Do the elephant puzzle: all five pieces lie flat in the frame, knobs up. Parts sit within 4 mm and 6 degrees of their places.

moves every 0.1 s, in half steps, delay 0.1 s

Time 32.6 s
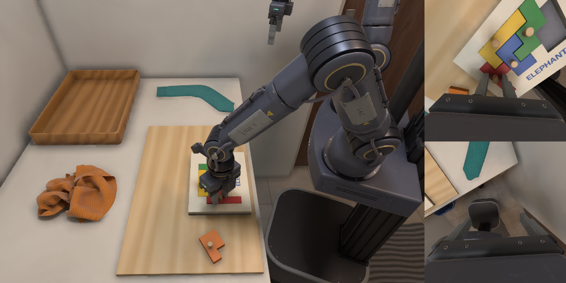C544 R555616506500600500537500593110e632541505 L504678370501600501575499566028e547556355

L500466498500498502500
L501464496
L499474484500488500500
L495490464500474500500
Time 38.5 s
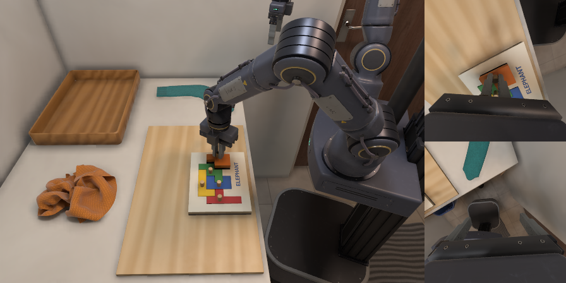C544 R555616506500600500537500593110e632541505 L503674409500600500585500448011e538561365

hold
L502502498
L500506498
L500512498
L502514498
L502516498
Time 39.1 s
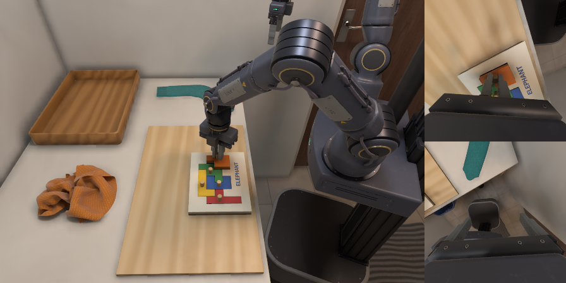C544 R555616506500600500537500593110e632541505 L503675409500600500585500448011e537561365

L502516498
hold
hold
L502500498500500500500
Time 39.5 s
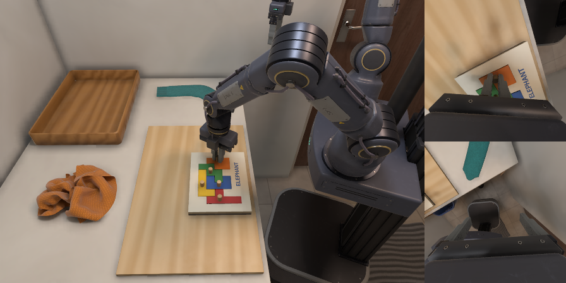C544 R555616506500600500537500593110e632541505 L503678409500600500585500448011e535563366

hold
L502500498500500500516
hold
hold
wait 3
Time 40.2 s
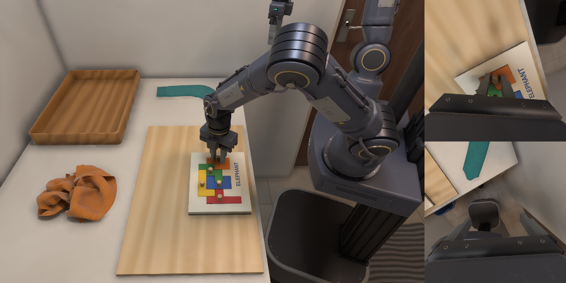C544 R555616506500600500537500593110e632541505 L503678409500600500585500448027e535563366

L500496500
L500488500
L502474500
L508452500
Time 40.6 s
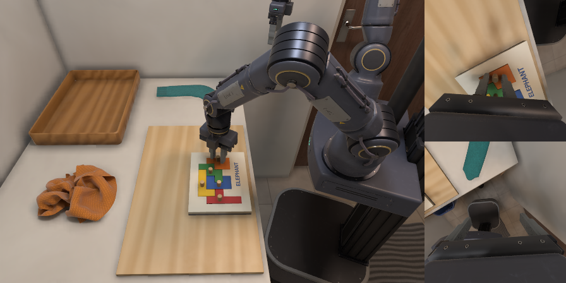C544 R555616506500600500537500593110e632541505 L503677409500600500585500448027e536562366

L515430497
L524414493
L533410489
L539416488
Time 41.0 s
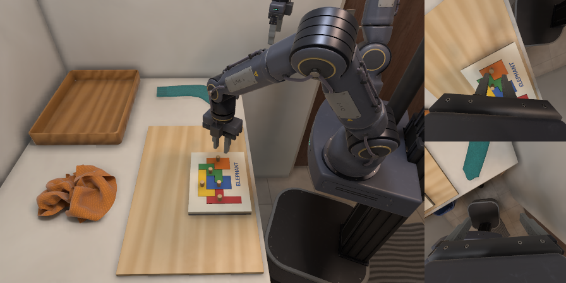C544 R555616506500600500537500593110e632541505 L506662408500600500585500448027e544555363

L537430489
L530448492
L520470494
L511486496
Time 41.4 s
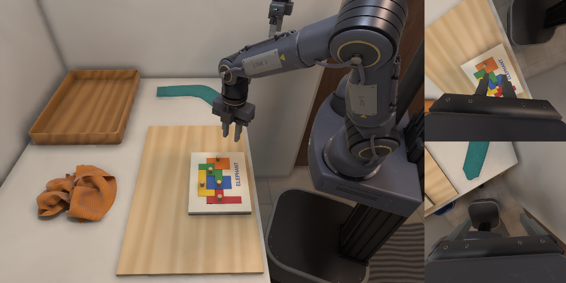C544 R555616506500600500537500593110e632541505 L513649406500600500585500448027e557548359

hold
hold
hold
hold
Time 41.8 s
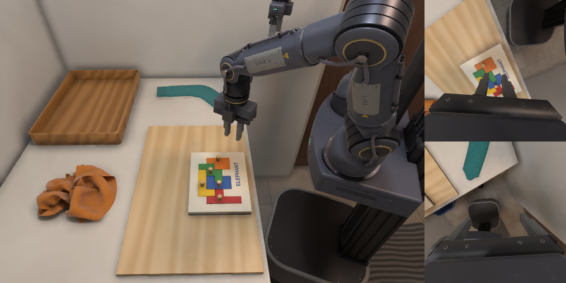C544 R555616506500600500537500593110e632541505 L513648406500600500585500448027e559547358

hold
hold
hold
hold
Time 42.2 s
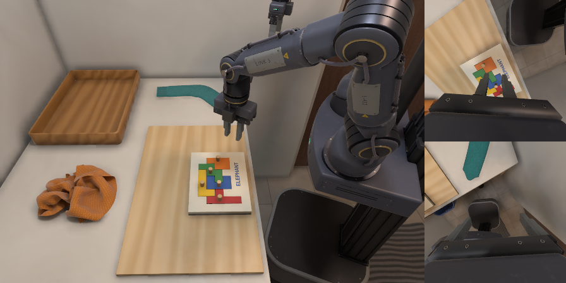C544 R555616506500600500537500593110e632541505 L513648406500600500585500448027e559547358

done
